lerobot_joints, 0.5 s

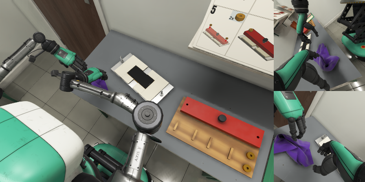R joints 106 -7 -88 93 53 -95 90, 446 194 100, 2 -3 -100, 99 12 2, 46, tips 15 16 125, 21 77 126, 4 77 125, -12 78 122, -27 80 109. L joints 39 81 -18 98 118 -84 -74, 456 368 81, 4 -1 -100, -8 100 -1, 96, tips 15 12 123, 21 -104 125, 4 -106 126, -13 -107 121, -28 -104 102. Torso joints 150. Base. Camera 250 -245 783, 33 31 -89, 52 -85 -10
{"right_j1.pos": 105.6, "right_j2.pos": -7.0, "right_j3.pos": -88.1, "right_j4.pos": 92.9, "right_j5.pos": 53.3, "right_j6.pos": -94.6, "right_j7.pos": 90.4, "right_grip.pos": 48, "right_thumb_x.pos": 14.7, "right_thumb_y.pos": 16.2, "right_thumb_z.pos": 124.6, "right_index_x.pos": 20.7, "right_index_y.pos": 77.4, "right_index_z.pos": 125.6, "right_middle_x.pos": 3.8, "right_middle_y.pos": 77.2, "right_middle_z.pos": 125.4, "right_ring_x.pos": -12.2, "right_ring_y.pos": 78.1, "right_ring_z.pos": 121.7, "right_little_x.pos": -27.3, "right_little_y.pos": 79.9, "right_little_z.pos": 109.4, "left_j1.pos": 38.7, "left_j2.pos": 81.1, "left_j3.pos": -18.4, "left_j4.pos": 98.4, "left_j5.pos": 118.2, "left_j6.pos": -84.5, "left_j7.pos": -74.3, "left_grip.pos": 100, "left_thumb_x.pos": 15.2, "left_thumb_y.pos": 12.4, "left_thumb_z.pos": 123.0, "left_index_x.pos": 21.4, "left_index_y.pos": -104.0, "left_index_z.pos": 124.8, "left_middle_x.pos": 4.1, "left_middle_y.pos": -106.4, "left_middle_z.pos": 125.6, "left_ring_x.pos": -12.9, "left_ring_y.pos": -107.3, "left_ring_z.pos": 121.2, "left_little_x.pos": -28.3, "left_little_y.pos": -104.3, "left_little_z.pos": 102.3, "t1.pos": 150.3, "forward.pos": 0.0, "left.pos": 0.0, "turn_left.pos": 0.0}

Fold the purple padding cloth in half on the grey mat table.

{"right_j1.pos": 99.0, "right_j2.pos": -8.9, "right_j3.pos": -93.2, "right_j4.pos": 90.6, "right_j5.pos": 47.2, "right_j6.pos": -93.7, "right_j7.pos": 96.0, "right_grip.pos": 48, "right_thumb_x.pos": 14.5, "right_thumb_y.pos": 16.1, "right_thumb_z.pos": 124.7, "right_index_x.pos": 20.9, "right_index_y.pos": 77.6, "right_index_z.pos": 126.0, "right_middle_x.pos": 3.8, "right_middle_y.pos": 77.3, "right_middle_z.pos": 125.4, "right_ring_x.pos": -12.3, "right_ring_y.pos": 77.6, "right_ring_z.pos": 121.6, "right_little_x.pos": -27.2, "right_little_y.pos": 80.1, "right_little_z.pos": 109.3, "left_j1.pos": 38.6, "left_j2.pos": 81.1, "left_j3.pos": -18.5, "left_j4.pos": 98.4, "left_j5.pos": 118.2, "left_j6.pos": -84.3, "left_j7.pos": -74.4, "left_grip.pos": 100, "left_thumb_x.pos": 15.1, "left_thumb_y.pos": 11.8, "left_thumb_z.pos": 122.9, "left_index_x.pos": 21.5, "left_index_y.pos": -105.7, "left_index_z.pos": 124.9, "left_middle_x.pos": 4.3, "left_middle_y.pos": -106.5, "left_middle_z.pos": 125.8, "left_ring_x.pos": -12.9, "left_ring_y.pos": -107.3, "left_ring_z.pos": 121.1, "left_little_x.pos": -28.3, "left_little_y.pos": -104.2, "left_little_z.pos": 102.4, "t1.pos": 151.0, "forward.pos": 0.0, "left.pos": 0.0, "turn_left.pos": 0.0}
